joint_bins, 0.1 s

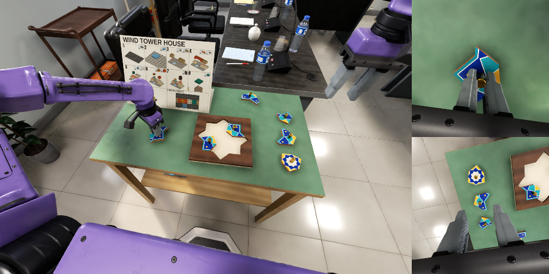R joints 169 17 15 90 12 -100 45, 481 -246 331, 0 0 -100, 0 100 0, 40. L joints 131 46 30 104 -47 -70 24, 500 294 34, 0 0 -100, 52 86 0, 15. Torso joints 627. Base. Camera 123 13 573, 58 10 -81, 18 -98 0

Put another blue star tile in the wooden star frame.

128 128 128 128 128 128 128 108 135 129 129 128 135 120 129 0 128 128 128 128
